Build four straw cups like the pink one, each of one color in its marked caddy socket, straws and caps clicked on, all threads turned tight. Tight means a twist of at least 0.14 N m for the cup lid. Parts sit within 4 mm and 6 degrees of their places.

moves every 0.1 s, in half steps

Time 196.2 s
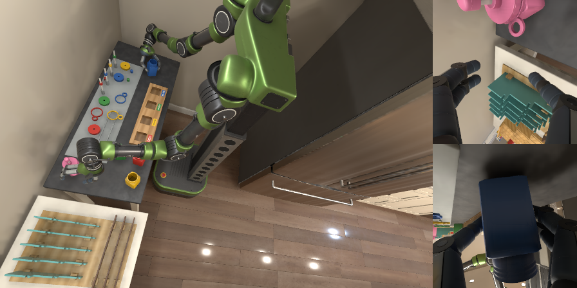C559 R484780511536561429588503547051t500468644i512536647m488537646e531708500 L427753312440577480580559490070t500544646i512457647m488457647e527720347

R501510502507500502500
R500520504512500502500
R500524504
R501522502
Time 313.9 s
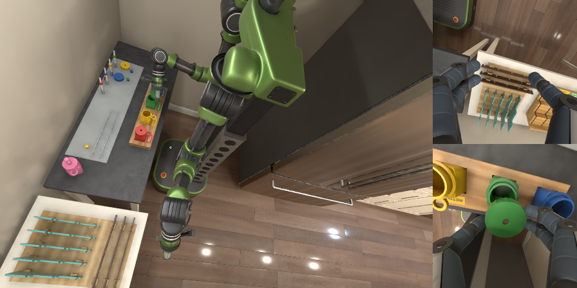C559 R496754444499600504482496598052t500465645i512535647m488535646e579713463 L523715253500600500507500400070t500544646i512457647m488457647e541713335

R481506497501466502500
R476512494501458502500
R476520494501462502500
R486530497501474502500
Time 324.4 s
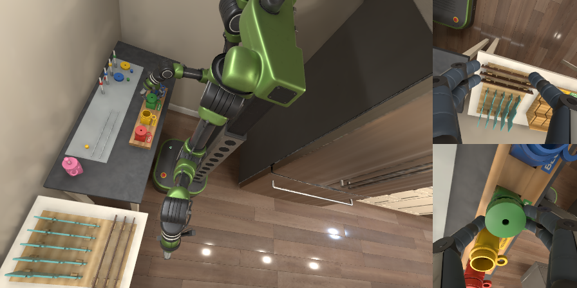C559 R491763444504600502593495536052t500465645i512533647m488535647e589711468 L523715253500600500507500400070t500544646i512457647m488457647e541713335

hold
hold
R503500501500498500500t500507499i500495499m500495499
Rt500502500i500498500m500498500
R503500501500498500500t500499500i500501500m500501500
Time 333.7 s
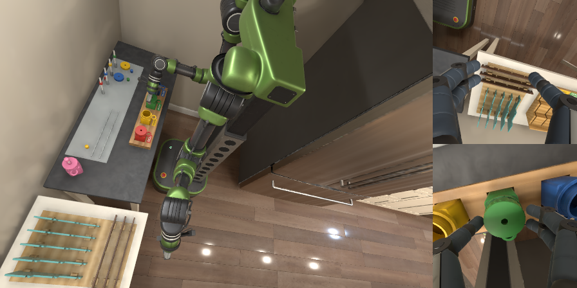C559 R491764443500600506514494599061t500461645i512538647m488539647e581713463 L523715253500600500507500400070t500544646i512457647m488457647e542713335

R500498500499378498500
R501498502499414498500
hold
hold
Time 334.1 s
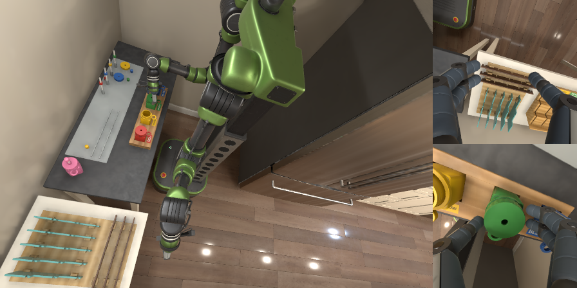C559 R491764443498600505467495594061t500461645i512538647m488539647e572714463 L522715253500600500507500400070t500544646i512457647m488457647e542713335

R503500501500498500500
hold
hold
Rt500504500i500496500m500496500
R501498502500502500500t500505500i500495500m500495500
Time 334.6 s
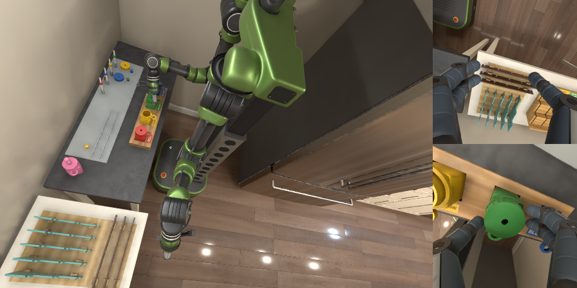C559 R491764443498600505467495594060t500461645i512538647m488538647e572714463 L523715253500600500507500400070t500544646i512457647m488457647e542713335

Ri500495500m500495500
R503498501500504500500t500501500i500495500m500499500
Rt500499500i500495500
R503500501500508500500t500503500i500498500m500497500
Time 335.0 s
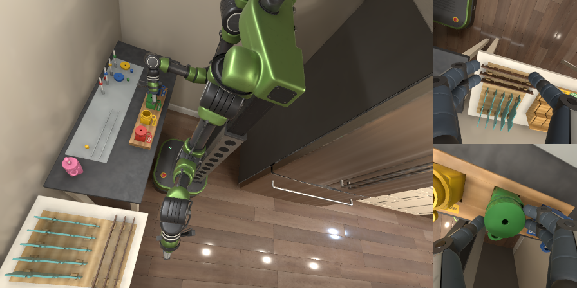C559 R491763443498600505468494595054t500463645i512533647m488536647e572714463 L522715253500600500507500400070t500544646i512457647m488457647e542713335

R501500502500530500500t500509499i500496499m500494499
R501500502500556500500t500514498i500493499m500491499
R501500502501580502500i500491498m500490498
R501500502501592502500t500513497i500490498m500489498
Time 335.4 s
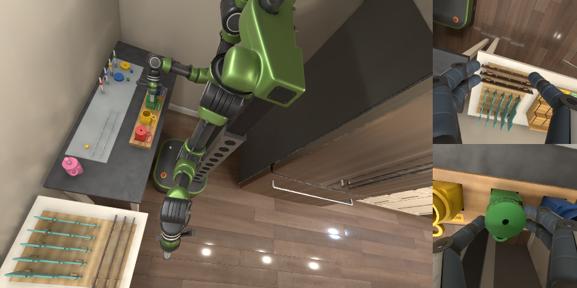C559 R491764443500600506496494600052t500465645i512533647m488535647e576714463 L522715253500600500507500400070t500544646i512457647m488457647e542713335

R503500501499598503500
R503500501499600503500
R501500502499600503500t500512498
R501500502498600501500
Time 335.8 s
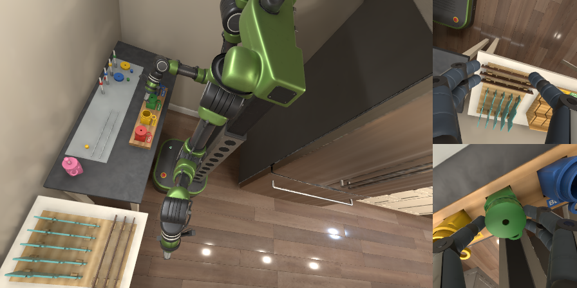C559 R491764443503600505554494584051t500466645i512533647m488535647e584712464 L523715253500600500507500400070t500544646i512457647m488457647e542713335

R501500502498600501500
R501500502501594502500
R500500500501566502500
R500500500499534503500
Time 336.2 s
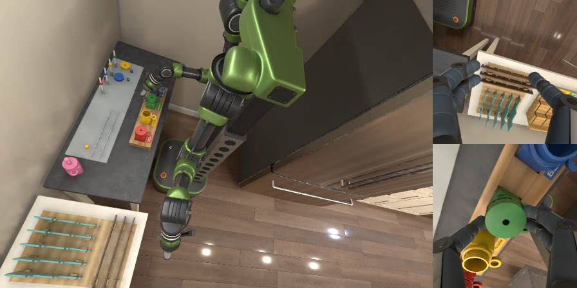C559 R491764444505600503590495543051t500466645i512533646m488535647e588711467 L523715253500600500507500400070t500544646i512457647m488457647e542713335

hold
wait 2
R504498499t500509498i500494499m500491498
Rt500503500i500498500m500497500
R504498499499502498500t500499500i500501500m500501500
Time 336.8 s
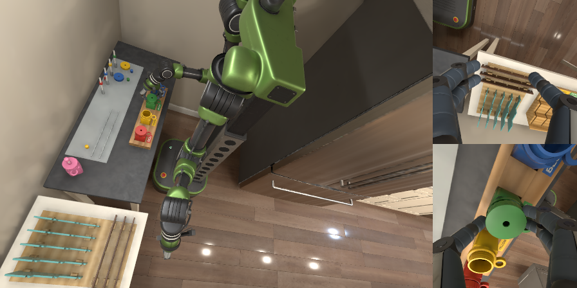C559 R491764444504600502592495539051t500466645i512533646m488536647e589711468 L523715253500600500507500400070t500544646i512457647m488457647e541713335

R504492499t500498500i500502500m500502500
R503476501t500497500i500503500m500503500
R497458508500500500500t500496500i500504500m500504500
R475454540500492500500t500495500i500506500m500504500
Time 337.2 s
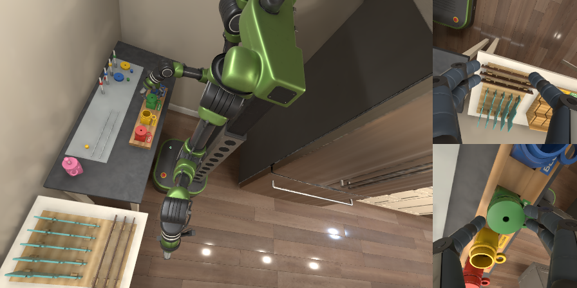C559 R490760444505600502592495539058t500462645i512535646m488539647e588711467 L523715253500600500507500400070t500544646i512457647m488457647e542713335

R452464573500484500500m500502500
R429480603500478500500
R420492618500476500500
R414496625500474500500
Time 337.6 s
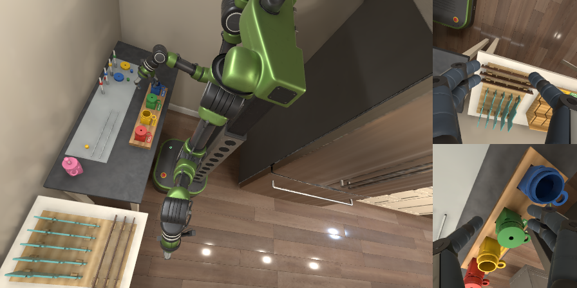C559 R480756459505600503587495549064t500459645i512540646m488541647e577713461 L523715253500600500507500400070t500544646i512457647m488457647e542713335

R415498626500474500500
R415498626501474502500
R416498626503474501500
R416500626503472501500
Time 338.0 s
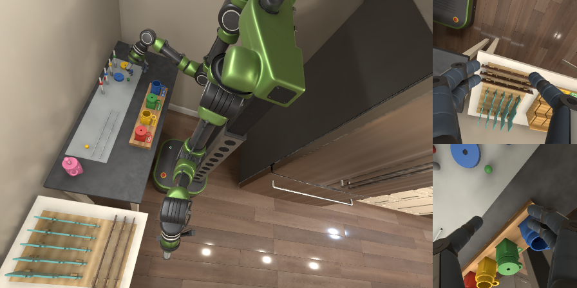C559 R464756481504600503578495562064t500459645i512540646m488541647e557714464 L522715253500600500507500400070t500544646i512457647m488457647e542713335

R416506626502472499500
R418520623500474500500
R422538617500476500500
R436562599501480502500
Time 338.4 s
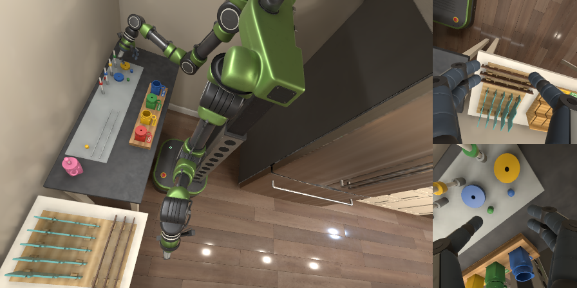C559 R451758501504600504568495573064t500459645i512540646m488541647e536709476 L522715253500600500507500400070t500544646i512457647m488457647e542713335

R451580577501484502500
R472582548501490502500
R486570525
R497544510
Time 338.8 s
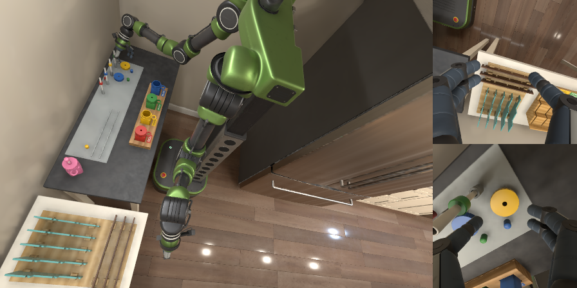C559 R442771514503600504561495579064t500459645i512540646m488541647e525704484 L522715253500600500507500400070t500544646i512457647m488457647e542713335

hold
R502504499
hold
hold
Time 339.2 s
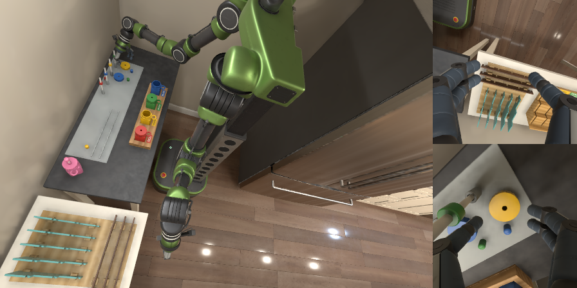C559 R442775514503600504561495579064t500459645i512540646m488541647e525703484 L523715253500600500507500400070t500544646i512457647m488457647e542713335

hold
hold
R502498499
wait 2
R503516501500494500500
R503532501500490500500
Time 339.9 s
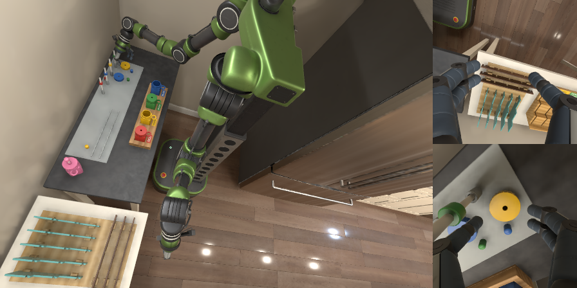C559 R442776514503600504560495580064t500459645i512540646m488541647e525703484 L523715253500600500507500400070t500544646i512457647m488457647e542713335

R503546501500490500500
R503550501500494500500
R503544501
R501530502
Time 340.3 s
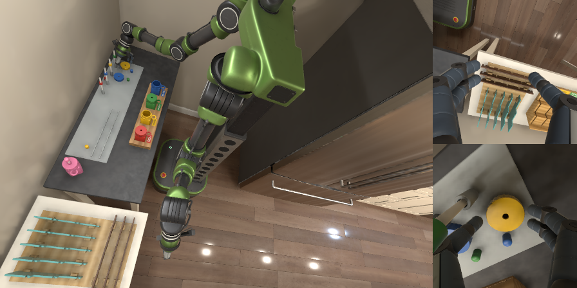C559 R442785514503600504556495582064t500459645i512540646m488541647e522701486 L522715253500600500507500400070t500544646i512457647m488457647e542713335

R503516501
hold
hold
hold
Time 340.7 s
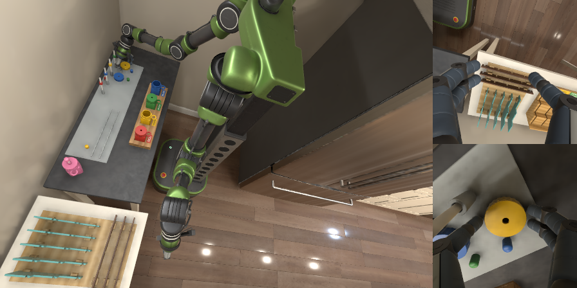C559 R442787514503600504556495582064t500459645i512540646m488541647e521701486 L523715253500600500507500400070t500544646i512457647m488457647e542713335

hold
Rt500505500i500495500m500495500
hold
Rt500505500m500495500
Rt500505500i500495500m500495500
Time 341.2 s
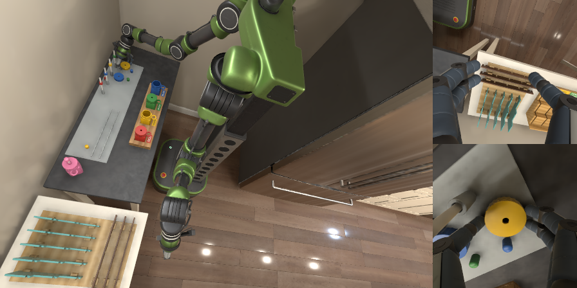C559 R442787514503600504556495582055t500463645i512536646m488536647e521701486 L522715253500600500507500400070t500544646i512457647m488457647e542713335

Rt500505500i500495500m500495500
Rt500501500i500500501m500499500
Rt500504500i500498500m500498500
Rt500507499i500495499m500495499
Rt500509499i500493499m500493499
Rt500508498
Rt500509498i500492499m500492499
hold
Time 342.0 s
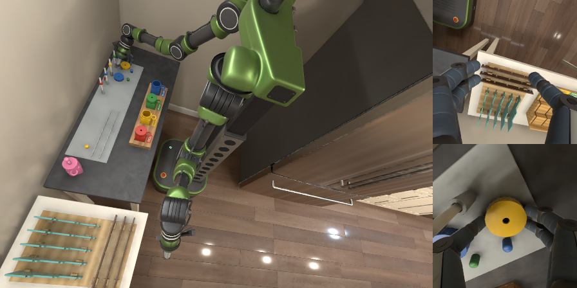C559 R442787514503600504556495582052t500466645i512535646m488535647e521701486 L522715253500600500507500400070t500544646i512457647m488457647e542713335

hold
R502472499
R503444497500498500500
R509410486500494500500
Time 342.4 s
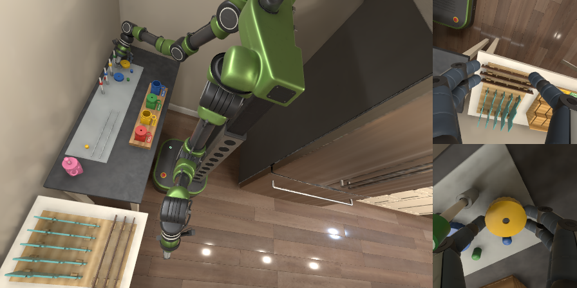C559 R442781514503600504556495583052t500466645i512535646m488535647e523702485 L522715253500600500507499400070t500544646i512457647m488457647e542713335

R518390469500490500500
R533386442500484500500
R547394417500476500500
R557416394499470498500
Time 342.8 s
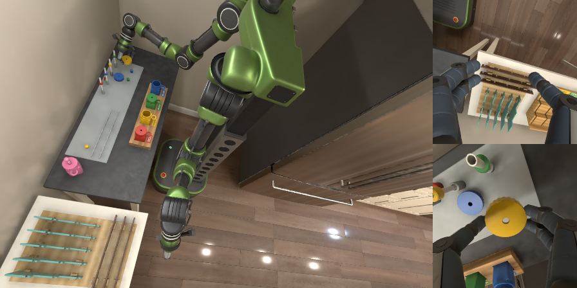C559 R447762503502600505547495588052t500466645i512535646m488535647e531707479 L523715253500600499507499400070t500544646i512457647m488457647e542713335

R565436382499466498500
R568458374499462498500
R571472371500462500500
R571484369498460501500
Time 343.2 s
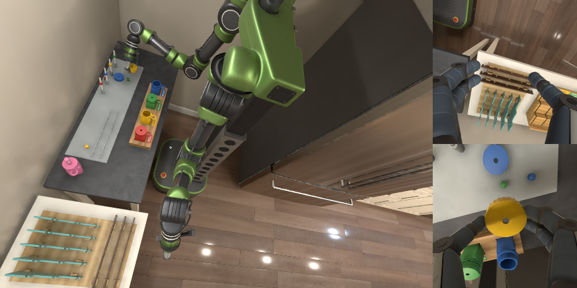C559 R459754481500600506526494596052t500466645i512535646m488535647e543712470 L522715253500600500507500400070t500544646i512457647m488457647e542713335

R572492368497460499500
R572498368497460499500
R572500368497462499500
R571502369498462501500
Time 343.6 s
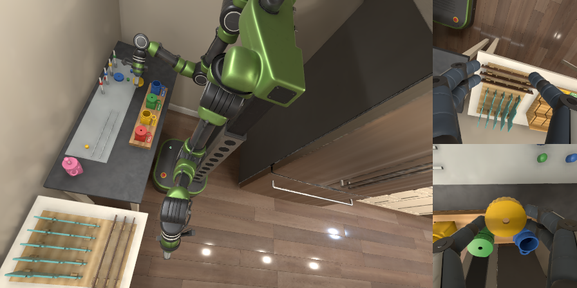C559 R471754457499600506502494600052t500466645i512535646m488535647e555714463 L523715253500600500507500400070t500544646i512457647m488457647e542713335

R571502369498462501500
R572502368497460499500
R573500370497462499500
R569500376497462499500
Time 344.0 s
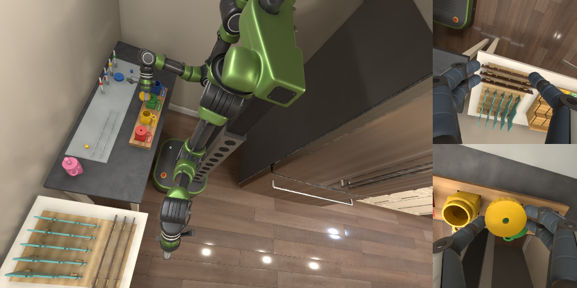C559 R484754434498600505479494598052t500466645i512535646m488535647e564714462 L522715253500600500507500400070t500544646i512457647m488457647e541713335

R564500384498466501500
R553500406498472501500
R540500428497478499500
R524500458
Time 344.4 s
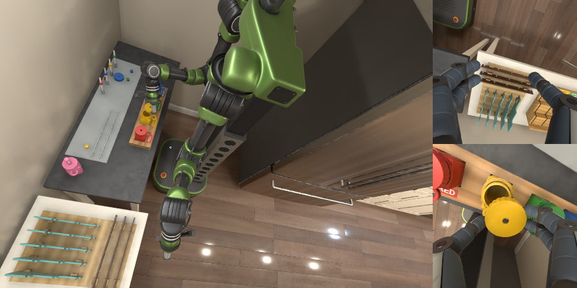C559 R492754418497600505463494593052t500466645i512535646m488535647e566714463 L523715253500600500507500400070t500544646i512457647m488457647e541713335

hold
hold
hold
hold
hold
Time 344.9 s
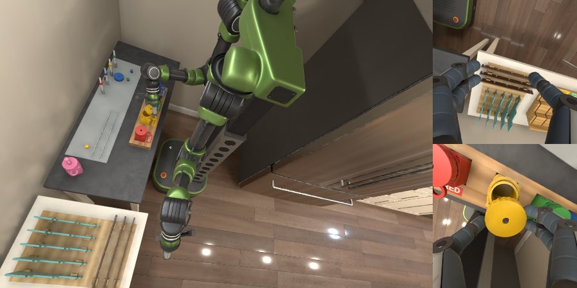C559 R493754417497600504462495592052t500466645i512535646m488535647e566714463 L522715253500600500507500400070t500544646i512457647m488457647e542713335

R494500500499482503500
R486502497499464503500
R481506495499454503500
R480510493501452502500
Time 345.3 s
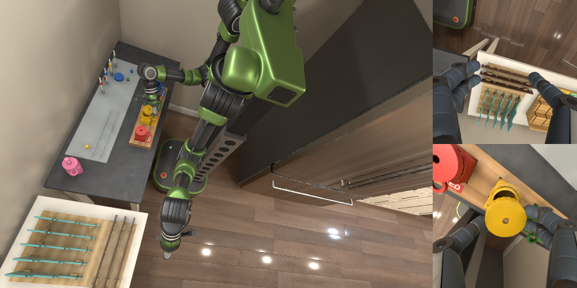C559 R490755416495600503444495583052t500466645i512535646m488535647e562714462 L523715253500600500507500400070t500544646i512457647m488457647e542713335

R483518496501458502500
R488524496501466502500
R494530500500480500500
R498532501498490501500
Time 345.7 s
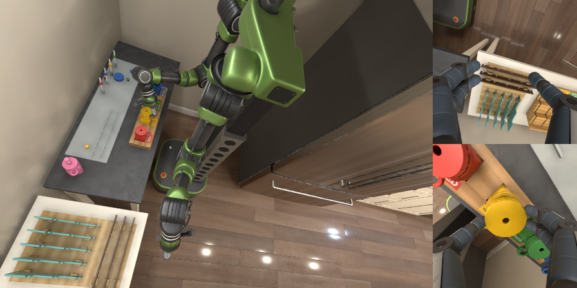C559 R488759415494600502429494570052t500466645i512535646m488535647e557714460 L522715253500600500507500400070t500544646i512457647m488457647e542713335

R501528502
R503522501
R503512501
hold
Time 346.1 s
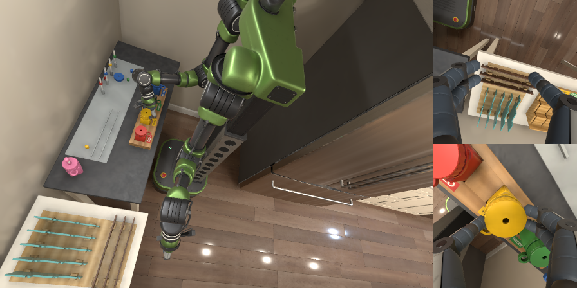C559 R487762415494600502429495570052t500466645i512535646m488535647e557714460 L523715253500600500507500400070t500544646i512457647m488457647e542713335

hold
R503502501500534500500
R501502502500570500500
R501502502500598500500
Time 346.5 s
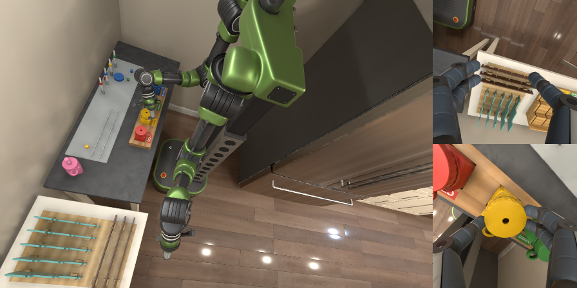C559 R487762415494600504448494585052t500465645i512534646m488534647e560714461 L522715253500600500507500400070t500544646i512457647m488457647e542713335

R500502500500608500500
R500502500498612501500
R500504500498614501500
R501504502498614501500
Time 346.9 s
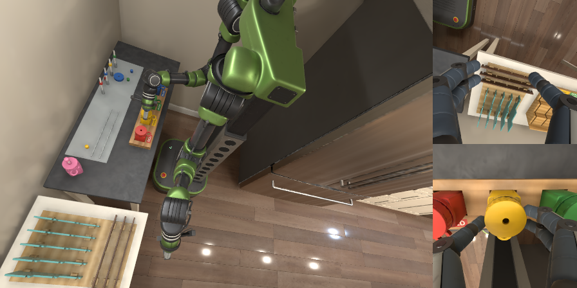C559 R487763415498600506513494599052t500466645i512534646m488534647e568714464 L523715253500600500507500400070t500544646i512457647m488457647e542713335

R501502502498614501500
R501502502499614503500
R498502501499608503500
R500502500499576503500
